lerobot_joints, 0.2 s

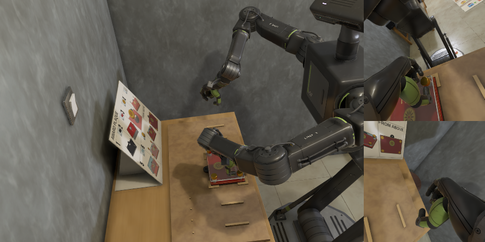R joints 112 55 -126 124 -123 87 -57, 442 -303 130, 1 0 -100, 64 -77 1, 21, tips 17 22 106, 17 72 108, 7 43 74, -10 41 65, -21 39 60. L joints 82 21 -102 81 -60 87 69, 386 70 46, -1 1 -100, 97 23 0, 17, tips 17 -25 106, 17 -70 108, 6 -43 74, -10 -40 66, -22 -39 60. Torso joints 432. Base. Camera 550 970 992, 2 -80 -59, -99 6 -11
{"right_j1.pos": 112.2, "right_j2.pos": 54.5, "right_j3.pos": -126.3, "right_j4.pos": 123.8, "right_j5.pos": -122.5, "right_j6.pos": 86.9, "right_j7.pos": -57.1, "right_grip.pos": 22, "right_thumb_x.pos": 17.0, "right_thumb_y.pos": 22.2, "right_thumb_z.pos": 106.3, "right_index_x.pos": 16.5, "right_index_y.pos": 72.4, "right_index_z.pos": 107.9, "right_middle_x.pos": 6.7, "right_middle_y.pos": 43.4, "right_middle_z.pos": 73.6, "right_ring_x.pos": -10.1, "right_ring_y.pos": 40.7, "right_ring_z.pos": 65.4, "right_little_x.pos": -21.5, "right_little_y.pos": 39.0, "right_little_z.pos": 59.5, "left_j1.pos": 81.9, "left_j2.pos": 21.4, "left_j3.pos": -102.1, "left_j4.pos": 81.4, "left_j5.pos": -59.9, "left_j6.pos": 86.6, "left_j7.pos": 68.9, "left_grip.pos": 17, "left_thumb_x.pos": 16.9, "left_thumb_y.pos": -24.6, "left_thumb_z.pos": 106.5, "left_index_x.pos": 16.9, "left_index_y.pos": -69.6, "left_index_z.pos": 107.5, "left_middle_x.pos": 6.1, "left_middle_y.pos": -43.1, "left_middle_z.pos": 74.0, "left_ring_x.pos": -9.6, "left_ring_y.pos": -40.3, "left_ring_z.pos": 65.9, "left_little_x.pos": -21.5, "left_little_y.pos": -39.3, "left_little_z.pos": 59.6, "t1.pos": 432.3, "forward.pos": 0.0, "left.pos": 0.0, "turn_left.pos": 0.0}

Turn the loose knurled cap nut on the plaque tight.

{"right_j1.pos": 112.2, "right_j2.pos": 54.6, "right_j3.pos": -126.3, "right_j4.pos": 123.8, "right_j5.pos": -122.5, "right_j6.pos": 86.8, "right_j7.pos": -57.1, "right_grip.pos": 22, "right_thumb_x.pos": 17.0, "right_thumb_y.pos": 22.2, "right_thumb_z.pos": 106.3, "right_index_x.pos": 16.4, "right_index_y.pos": 72.4, "right_index_z.pos": 107.9, "right_middle_x.pos": 6.7, "right_middle_y.pos": 43.9, "right_middle_z.pos": 73.1, "right_ring_x.pos": -10.1, "right_ring_y.pos": 40.7, "right_ring_z.pos": 65.5, "right_little_x.pos": -21.2, "right_little_y.pos": 39.1, "right_little_z.pos": 59.5, "left_j1.pos": 81.0, "left_j2.pos": 30.9, "left_j3.pos": -100.9, "left_j4.pos": 89.7, "left_j5.pos": -59.3, "left_j6.pos": 70.3, "left_j7.pos": 90.7, "left_grip.pos": 18, "left_thumb_x.pos": 17.0, "left_thumb_y.pos": -24.4, "left_thumb_z.pos": 106.7, "left_index_x.pos": 16.7, "left_index_y.pos": -69.6, "left_index_z.pos": 107.4, "left_middle_x.pos": 6.1, "left_middle_y.pos": -43.7, "left_middle_z.pos": 73.5, "left_ring_x.pos": -9.7, "left_ring_y.pos": -40.1, "left_ring_z.pos": 66.1, "left_little_x.pos": -21.4, "left_little_y.pos": -39.2, "left_little_z.pos": 59.3, "t1.pos": 432.4, "forward.pos": 0.0, "left.pos": 0.2, "turn_left.pos": 0.0}
